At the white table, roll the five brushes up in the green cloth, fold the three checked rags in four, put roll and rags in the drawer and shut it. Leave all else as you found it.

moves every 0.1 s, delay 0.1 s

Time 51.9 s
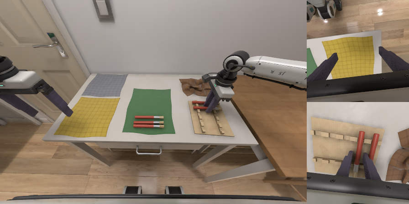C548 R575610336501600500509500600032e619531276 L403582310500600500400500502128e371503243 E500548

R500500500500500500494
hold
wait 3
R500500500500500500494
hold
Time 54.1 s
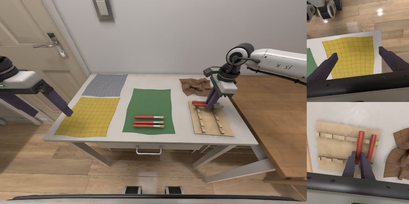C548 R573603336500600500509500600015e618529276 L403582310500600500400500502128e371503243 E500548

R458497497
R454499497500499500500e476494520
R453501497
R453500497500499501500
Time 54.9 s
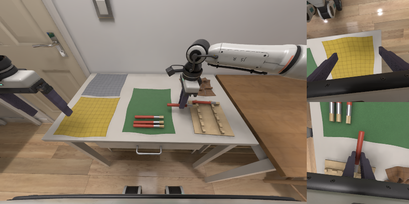C548 R535601334500600500506500600015e597526293 L403581310500600500400500502128e372502243 E500548

R453500497500499501500
R454500497
R455501497500499500500
R457503498
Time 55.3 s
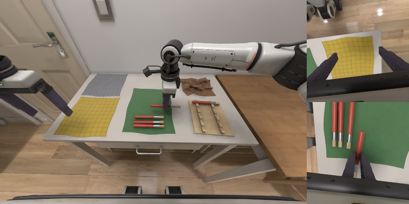C548 R514601333500600499505501600015e581527299 L403581310500600500400500502128e372502243 E500548

R464507499501499501500
R473511499
R484514500
R491516500
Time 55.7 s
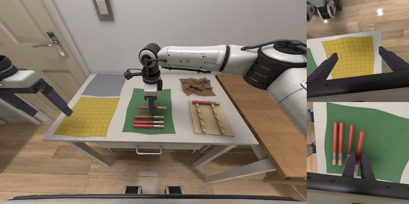C548 R498605332500600500504500600015e565530302 L403581310500600500400500502128e372502243 E500548

R496515500
R499513499
R500509498
R500506497e500498500
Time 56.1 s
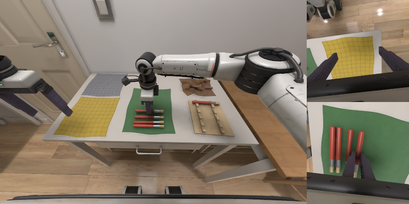C548 R496610332499600500504500600015e564532302 L403581310500600500400500502128e372502243 E500548

R501504497e501498500
R500502497
R500501496
R500500496
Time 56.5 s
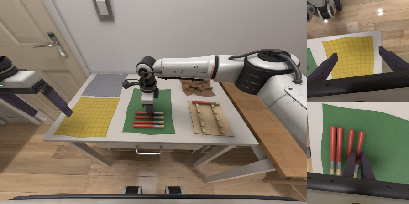C548 R496613331499600500504500600015e565533302 L403582310500600500400500502128e371502243 E500548

R500500497
R500501497
hold
hold
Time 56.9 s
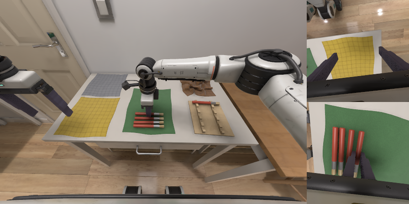C548 R496613330499600500504500600015e565532302 L403582310500600500400500502128e371502243 E500548

hold
R500500500500500500510
R500500500500500500505
hold
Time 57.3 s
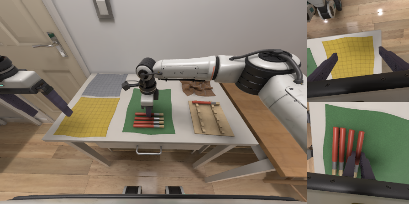C548 R496613329499600500504500600018e565533302 L403582310500600500400500502128e371502243 E500548

hold
hold
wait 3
R500498500
R500496500
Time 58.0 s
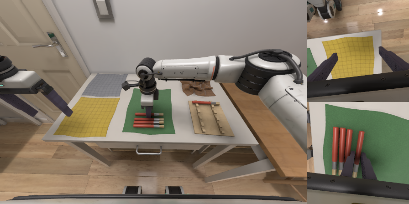C548 R496613329499600500504500600020e565533302 L403582310500600500400500502128e371502243 E500548

R500492500
R500488500500500499500
R500486501
R500487501
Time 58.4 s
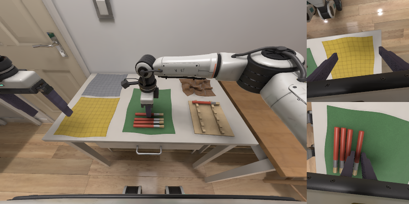C548 R496610330500600500504500600020e565531302 L403582310500600500400500502128e371502243 E500548

R500491500500499500500
R500495500
hold
hold
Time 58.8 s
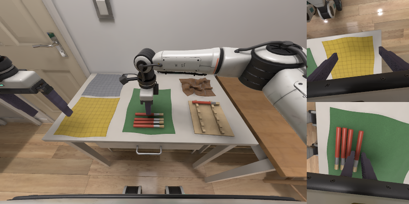C548 R496605330500600500503500600020e565529302 L403582310500600500400500502128e371502243 E500548

hold
R501499500500500500512
R503498500
R510494502500501500500
R517491503
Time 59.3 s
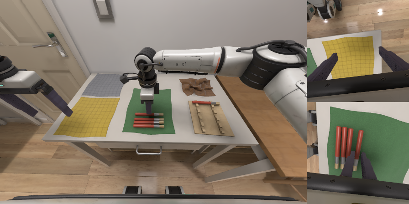C548 R497605330500600500503500600020e566528302 L403582310500600500400500502128e372502243 E500548

R527491505
R535493508500501500500
R540496510
R543498510500501500500
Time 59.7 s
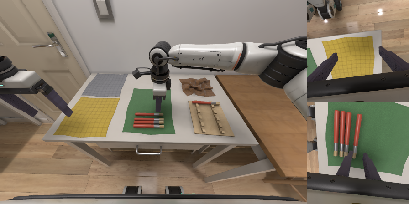C548 R512601333500600500505500600032e579526300 L403582310500600500400500502128e371503243 E500548

R544499510
R544500510499501500500
R544500511
R544499510500501499500
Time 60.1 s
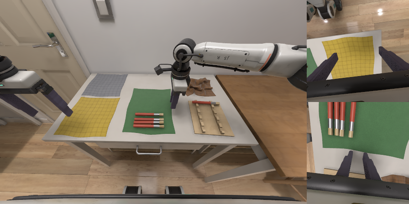C548 R529601337499600500506500600032e591527296 L403582310500600500400500502128e371503243 E500548

R544499510
R544499510500501500500e523498487
R544500511500502500500
R543499511
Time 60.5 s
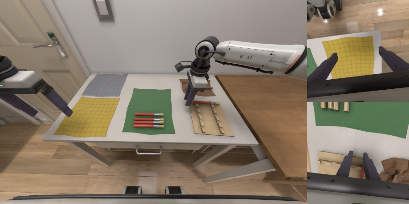C548 R551600342499600500508500600032e605527288 L403582310500600500400500502128e371503243 E500548

R543499510
R542500510500501499500
R537503508
R530506506
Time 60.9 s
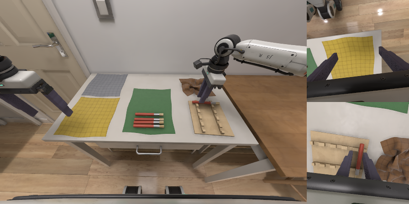C548 R568600345500600500509500600032e610528284 L403582310500600500400500502128e371503243 E500548

R521509503
R513512501
R506513500
R502513500
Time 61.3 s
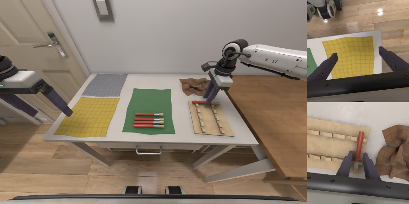C548 R576605346500600500509500600032e614530282 L403582310500600500400500502128e371502243 E500548

R501512500
R500510500
R500506500
R500503500
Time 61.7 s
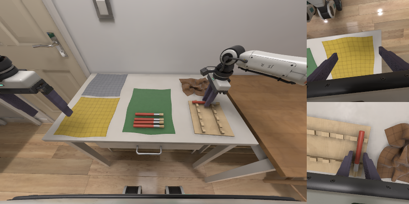C548 R576609346500600500509500600032e613532282 L403582310500600500400500502128e371502243 E500548

hold
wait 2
R500500500500500500494
hold
hold
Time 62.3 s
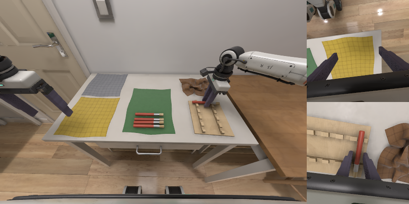C548 R576610346500600500509500600027e613532282 L403582310500600500400500502128e371502243 E500548

R500500500500500500494
hold
R500500500500500500494
hold
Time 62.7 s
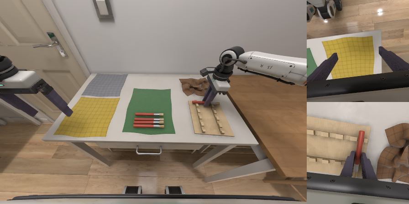C548 R576610346500600500509500600015e613532282 L403582310500600500400500502128e371502243 E500548

R500500500500500500494
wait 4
R500499500
R500497500
R499491500
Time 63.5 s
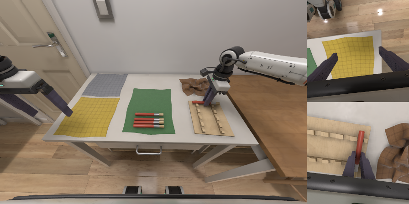C548 R576610346500600500509500600015e613532282 L403582310500600500400500502128e371502243 E500548

R498486500500500501500
R495484499
R490484498
R477488497e492491506
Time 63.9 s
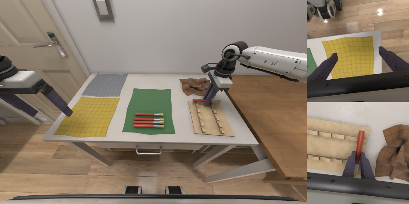C548 R575605346500600500509500600015e614530281 L403582310500600500400500502128e371502243 E500548

R465494496e486492511
R457498495500499500500
R454500494
R453500493500499500500
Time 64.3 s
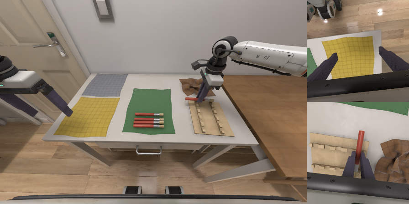C548 R562601344500600500509500600015e608527286 L403582310500600500400500502128e372502243 E500548

R453500493500498500500
R453500494
R453500494500499501500
R454500494500499501500
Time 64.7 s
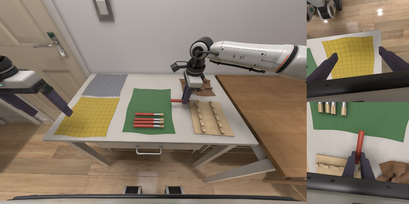C548 R538601342500600500507500600015e594527295 L403582310500600500400500502128e372502243 E500548

R454500494
R453500494500499501500
R453500493e464497510
R455500494500499500500
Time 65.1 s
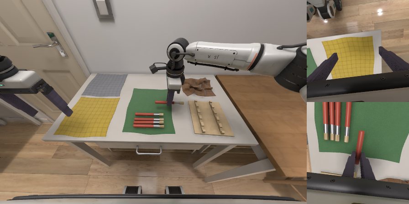C548 R517601339499600500505501600015e579527300 L403582310500600500400500502128e372502243 E500548

R457502495
R464507496500499501500
R472511498
R482514500
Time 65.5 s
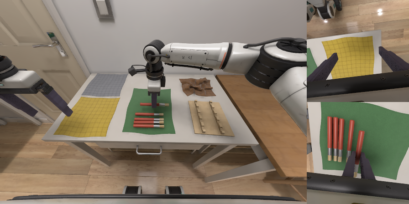C548 R502603337500600499504501600015e567528302 L403581310500600500400500502128e372502243 E500548

R490516500501500500500
R496515500
R500513499
R500510498
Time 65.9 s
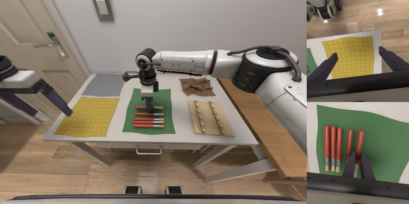C548 R496610337500600500504500600015e562532302 L403581310500600500400500502128e372502243 E500548

R500507498
R500504497
R500502496
R500501496
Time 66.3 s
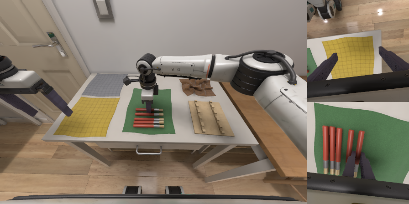C548 R496612336499600500504500600015e563533302 L403581310500600500400500502128e372502243 E500548

R500500496
R500500496
R500500497
hold
